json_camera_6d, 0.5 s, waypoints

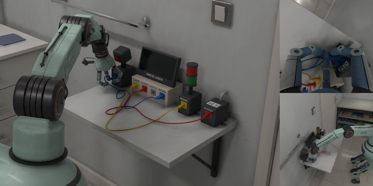R -132 -47 2086, 20 78 60, 66 -55 51, 23, tips 0 -19 133, 17 10 133, -17 10 133. Base. Camera 1666, 1 -90 -43
{"arm": {"position": [-0.132, -0.047, 2.086], "rotation": [-0.725, -0.295, 0.623, 0.661, -0.554, 0.507], "gripper": 0.023, "thumb": [0.000, -0.019, 0.133], "index": [0.017, 0.010, 0.133], "middle": [-0.017, 0.010, 0.133]}, "base": [0.000, 0.000, 0.000]}

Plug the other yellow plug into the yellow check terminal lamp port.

{"arm": {"position": [-0.134, -0.075, 2.071], "rotation": [-0.725, -0.294, 0.623, 0.661, -0.552, 0.509], "gripper": 0.022, "thumb": [0.000, -0.020, 0.133], "index": [0.017, 0.009, 0.133], "middle": [-0.016, 0.009, 0.132]}, "base": [0.000, 0.000, 0.000]}
